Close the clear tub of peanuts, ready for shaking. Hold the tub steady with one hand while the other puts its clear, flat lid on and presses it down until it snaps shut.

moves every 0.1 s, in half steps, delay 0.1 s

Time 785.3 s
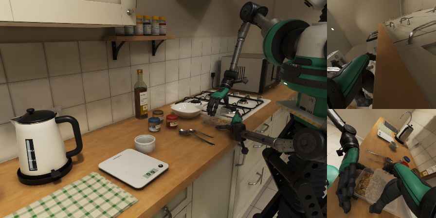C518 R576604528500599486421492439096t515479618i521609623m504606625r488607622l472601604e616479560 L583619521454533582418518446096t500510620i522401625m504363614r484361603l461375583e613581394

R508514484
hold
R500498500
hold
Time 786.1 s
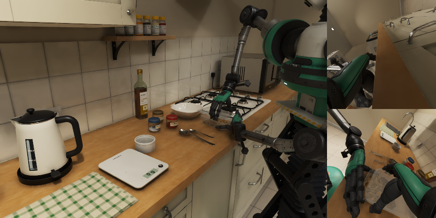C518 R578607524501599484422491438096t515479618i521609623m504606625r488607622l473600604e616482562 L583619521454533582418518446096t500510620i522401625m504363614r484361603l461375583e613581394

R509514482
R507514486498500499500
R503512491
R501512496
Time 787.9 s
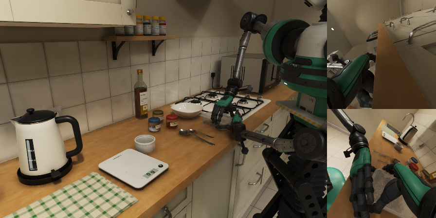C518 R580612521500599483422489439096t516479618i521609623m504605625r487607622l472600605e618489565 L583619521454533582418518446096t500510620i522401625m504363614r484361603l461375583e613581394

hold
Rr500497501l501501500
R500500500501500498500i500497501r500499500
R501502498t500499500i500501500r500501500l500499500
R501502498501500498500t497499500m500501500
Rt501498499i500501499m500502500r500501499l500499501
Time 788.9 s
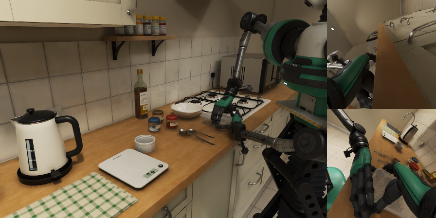C518 R580612521501599483422490439096t520474615i521613620m504609623r487611620l473602604e618489565 L583619521454533582418518446096t500510620i522401625m504363614r484361603l461375583e613581394

Rt495496497i500506496m500510494r500509494l499516488
Rt498501500m500505497l500507494
Rt499502502m500502499l500503497
R500498500t499503502r500501499l500501499
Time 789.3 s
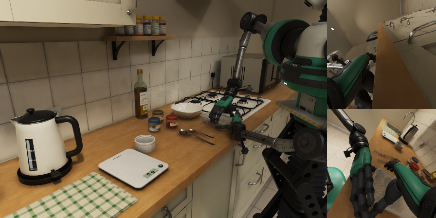C518 R580612521501599483422490439096t515469611i521621615m504621616r487621613l472617592e618489565 L583619521454533582418518446096t500510620i522401625m504363614r484361603l461375583e613581394

R500494500
R499488502t500501500
R497478503t500501501
R493464506t500502501
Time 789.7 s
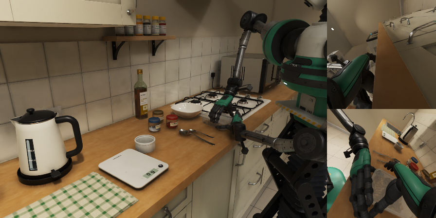C518 R580611522501599483422490439096t515470612i521621615m504622616r487622612l472618591e618488564 L583619521454533582418518446096t500510620i522401625m504363614r484361603l461375583e613581394

R493468506
R497482503
R500496500499500497500
Rt501500500
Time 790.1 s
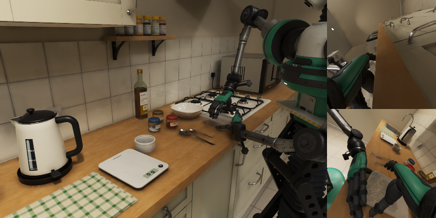C518 R579606522502599483422491439096t514473614i521621615m504622616r487622612l472618591e617482561 L583619521454533582418518446096t500510620i522401625m504363614r484361603l461375583e613581394

R499500502500500500500
hold
Ri500499501m500499501
R500498500t500504503i500493504m500494504r500495504l500495505
R497496503502500501500t500512507i500488508m500488508r500489508l500490508
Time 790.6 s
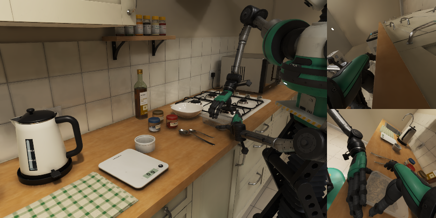C518 R579606523502599483422491439096t515473614i521620615m504621616r487622612l472618591e617481561 L583619521454533582418518446096t500510620i522401625m504363614r484361603l461375583e613581394

R495492507506500500500i500488508m500488508r500489508l500489509
R494490511508500501500t500508505i500489506m500488505r500488506l500489508
R493492512508500501500t500504502i500487503m500487502r500487503l500490506
R493494514508500501500t500502501i500488502m500488501r500487501l501490506
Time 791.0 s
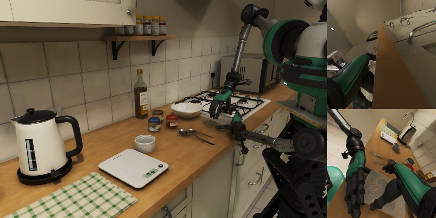C518 R578604524501599486422493438096t515484621i521608623m504608624r487610620l472607601e617480561 L583619521454533582418518446096t500510620i522401625m504363614r484361603l461375583e613581394

R491494514510500502500t500506503m500489501r500489500
R491496514510500502500t500511502i500494500m500494500r500495500
R491500514508500501500m500496500r500495500
R492502516508500501500t500508501i500497500l500499501
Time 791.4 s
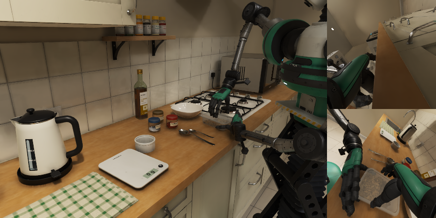C518 R576603528500600494422496438085t515493624i521594625m504594625r487596621l473597606e619478560 L583619521454533582418518446096t500510620i522401625m504363614r484361603l461375583e613581394

R491502514507500503500t500506500r500498500l500498501
R493504512507500503500t500505501i500497501m500498500l500497501
R494504511506500500500t500510501i500494501m500497500
R494504511t500502500i500499500m500499500
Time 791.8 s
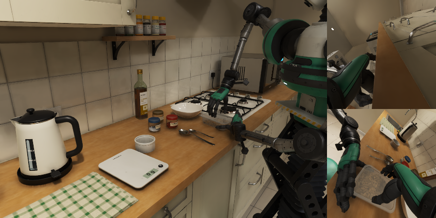C518 R574604530499600498422498438077t515500624i521592625m504593625r487593621l473595607e621479561 L583619521454533582418518446096t500510620i522401625m504363614r484361603l461375583e613581394

Rt500499499i500502499m500501500
Rt500496499
R500500500i500502500
hold
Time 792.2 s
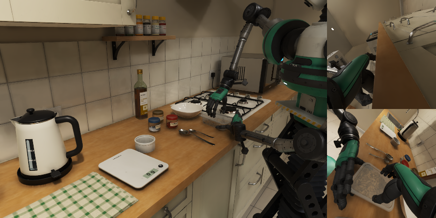C518 R573605532499600500422499438076t515502624i521592625m504592625r487593621l473594607e620479561 L583619521454533582418518446096t500510620i522401625m504363614r484361603l461375583e613581394

Lt502500500i500501500
hold
Lt501500500
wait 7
R500500500
R500506500
R500512500
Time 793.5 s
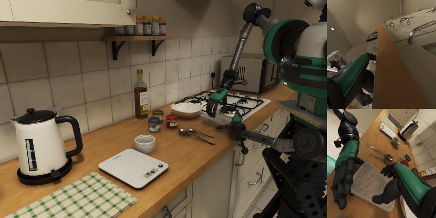C518 R573605532499600500422499438076t515501624i521592625m504592625r487593621l473594607e620479561 L583619521454533582418518446096t501510620i522400624m504363614r484361603l461375583e613581394

R500514500
R500514500
R500516500
R501520503
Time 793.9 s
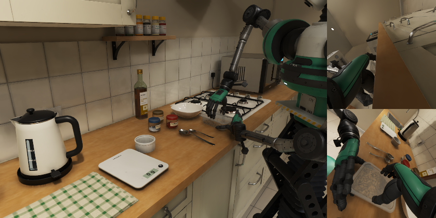C518 R573606531500600500422500438077t515500624i521591626m504592625r487593621l473594607e620482562 L583619521454533582418518446096t501510620i522400624m504363614r484361603l461375583e613581394

R503522503t501502501
R502524505t501503501i500502500 Lt502500500
R502526505i500503499
R504528506t501504501m500502501
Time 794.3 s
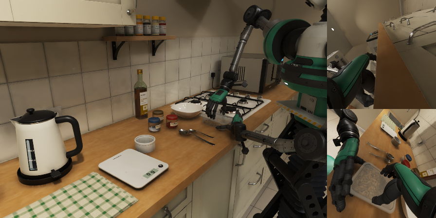C518 R573607531500600501422500438077t514499624i521590626m504591625r487593621l473594607e621482563 L583619520454533582418518446096t502511620i522401624m504363614r484361603l461375583e613581394

Rt501505501i501504500
Rt501506501i501505500m501503501
R499502504500500500500t502506501 Lt499499500i499501500
R497502503m501503501
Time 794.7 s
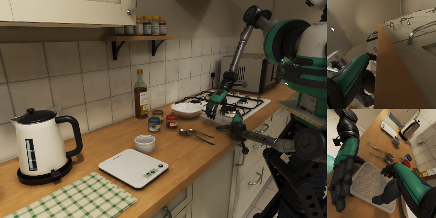C518 R573607531500600501422500438076t514499624i521590626m504591625r487593621l473594607e621482563 L583619520454533582418518446096t503511620i522400624m504363614r484361603l461375583e613581394

Rt501502500i500503499
Rt500499500 Li500501500
Li501501500
R500502500i500503500m499501500
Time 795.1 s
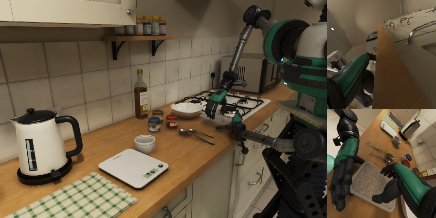C518 R573607531500600501422501438075t515503625i521592625m505593625r487593621l473594607e621482562 L583619521454533582418518446096t502511619i521401624m504363614r484361603l461375583e613581394

R503498503497500503500t500499500 L499500502
R505496504494500504500m499500500
R506496502t500498499m500499500
Ri500498500 Li499501500
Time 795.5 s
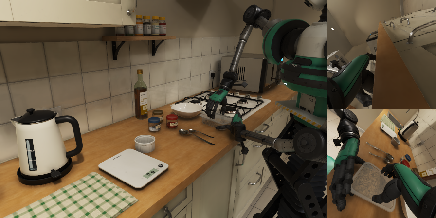C518 R573606532498600499422498438077t515502625i521595625m504594625r487593621l473594607e621481562 L583619521454533582418518446096t502511619i522401624m504363614r484361603l461375583e613581394

Rt500499500
hold
R497492503i500499500 Lt500500501
R492472510502496501500 Lt500500501i501500500
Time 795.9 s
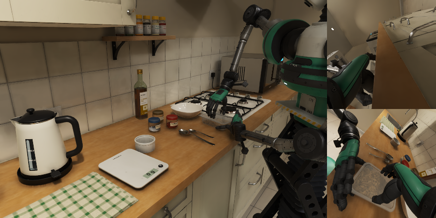C518 R573606532498600499422498438077t515501624i521593625m504593625r487593621l473594607e621481562 L583619521454533582418518446096t502511619i521401624m504363614r484361603l461375583e613581394

R484452520 Lt500501499i500499500m500499499r500499499
R471438532502494501500 L501498498499500502500t500502499i500498500m500498498r500498498
R461434541500492500500 L501496498496500505500t500503498i500498500m500498498r500498497
R455438552501492498500e459450449 L500496500495500507500t503510496i500494500m500501498r501501500l502500500
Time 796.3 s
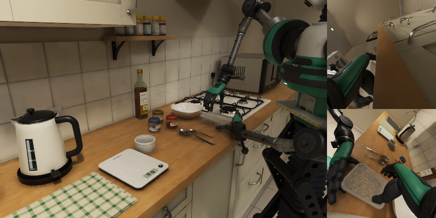C518 R568594538497600500424498434077t515501625i521593625m504593625r487593621l473594607e614468552 L583619521453533582417516446096t502513619i522399624m504361612r484359601l461375583e612581394

R451444557503492499500e483472470 L500494500493500506500t507516492i500486495m500505498r502504501l505500500
R447452561502492501500e501490492 L503494497493500508500t509517492i500478488m500503496r503501499l506500500
R447456563502492501500e505502504 L506490496491500507500t508513492i499479485m500503495r502504500
R449464562502494501500e497510507 L510486491489500502500t506508494m500503497r502503501l503499500
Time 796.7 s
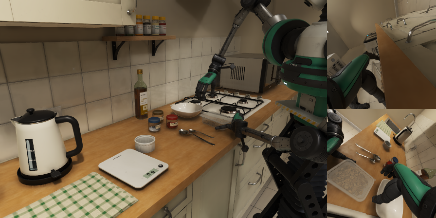C518 R558584550498600501429499430077t515501625i521593625m504593625r487593621l473594607e612465549 L584618520451535580417509445096t511531610i521378614m504366609r486362601l467375584e607579391

R454470555502494501500e495512509 L513476488485500494500i500492493r501505502
R466480541e495514509 L511472487482498491500t502503498m500502500r501504502e413446481
R475486527500498500500e497510507 L511468487483500489500e431452489
R481490523502498501500 L512466490483500487500m500501500r500502501e467474492
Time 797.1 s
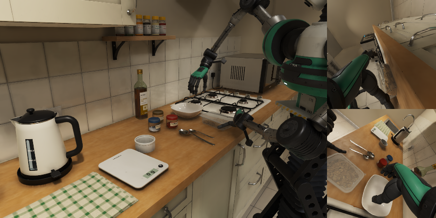C518 R550579559498600501431499428077t515501625i521593625m504593625r487593621l473594607e610467550 L586613518453545576417507444096t515536607i521370607m504369608r488368604l469376585e592570388

R483490522 L512458490478498485500e493494495
R484490520500498500500 L509446488471496485500e501502503
R489494513500498500500 L495432475473492486500e496498492
L480424456481488487500e491492473
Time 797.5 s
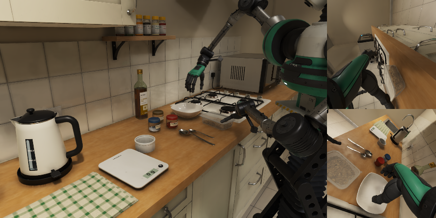C518 R547577563497600502432500427077t515501625i521593625m504593625r487593621l473594607e609468550 L588605515456560567419505442096t515536607i521370607m504369608r487369604l469376585e592569387

L465426438485484488500
L459436427487484489500
R501498498 L453448421487484489500
L450456417487484489500
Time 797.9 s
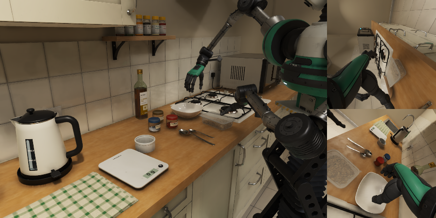C518 R546577563497600502432500427077t515501625i521593625m504593625r487593621l473594607e608468550 L581591502455570556426505433096t515536607i521370607m504369608r487369604l469376585e589567379

L448460417487484489500
L446464416487484489500
L449470424487486489500
L456476435488488491500
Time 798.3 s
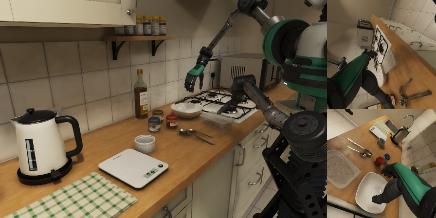C518 R547577563497600502432500427077t515501625i521593625m504593625r487593621l473594607e608468550 L569583483455578543435504424096t515536607i521370607m504369608r487369604l469376585e586559364

L468482450492492493500
L475488463493494495500
L484494479
L495496492498498499500
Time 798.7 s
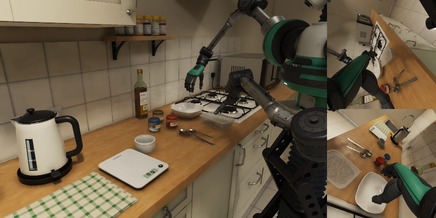C518 R547577563497600502432500427077t515501625i521593625m504593625r487593621l473594607e608468550 L564580474456582537439503421096t515536607i521370607m504369608r487369604l469376585e586556360

hold
L500500500
hold
hold
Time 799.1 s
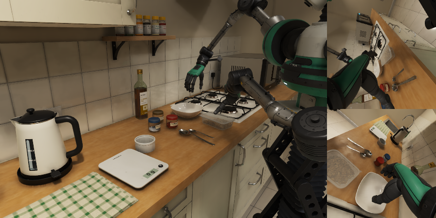C518 R547577563497600502432500427077t515501625i521593625m504593625r487593621l473594607e608468550 L563580474456582536439502421096t515536607i521370607m504369608r487369604l469376585e585556359

hold
hold
hold
hold
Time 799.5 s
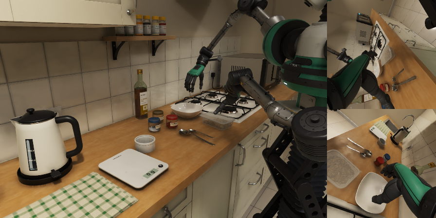C518 R547577563497600502432500427077t515501625i521593625m504593625r487593621l473594607e608468550 L563580474456582536439502421096t515536607i521370607m504369608r487369604l469376585e585556359

done
